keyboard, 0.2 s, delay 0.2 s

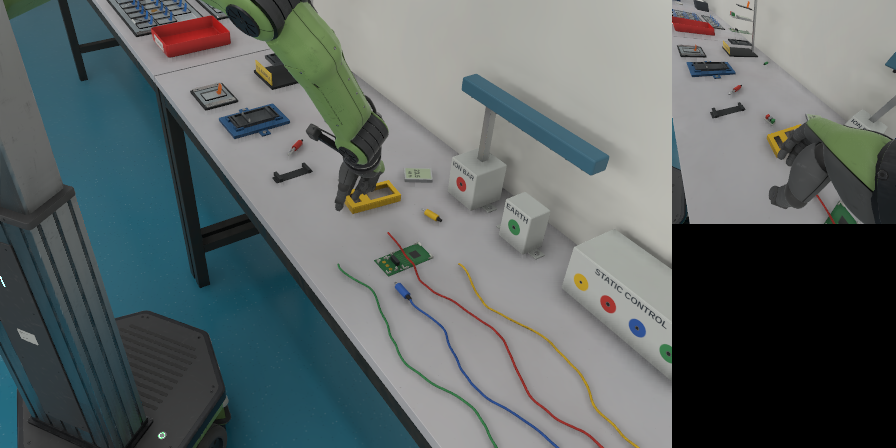R 19 749 987, -28 96 0, 44 13 89, 38, tips 15 20 124, 24 74 125, 6 73 125, -10 40 66. Base. Camera 1635, 0 64 77, 100 0 0

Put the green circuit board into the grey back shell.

> d23 s21 k2 e7 l2 x16 thumb 0 -1 0 middle 0 -4 0
